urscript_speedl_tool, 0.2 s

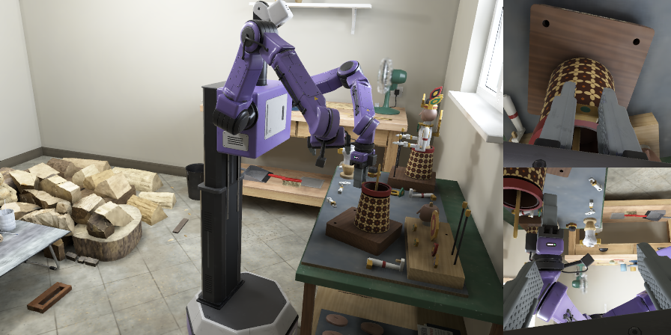R 258 370 1202, 28 60 75, -96 14 25, 94. L 407 539 1351, 1 100 -2, 66 1 75, 25. Base. Camera 750, 1 34 94, 100 -3 0

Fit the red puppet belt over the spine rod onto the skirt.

speedl(in_tool([0.000, 0.000, 0.000, 0.00, 0.00, 0.00]), a=5) # right
rq_move(0) # right
speedl(in_tool([0.000, -0.001, 0.013, 0.00, 0.00, 0.00]), a=5) # left
rq_move(255) # left
set_base([0.000, 0.000, 0.00])
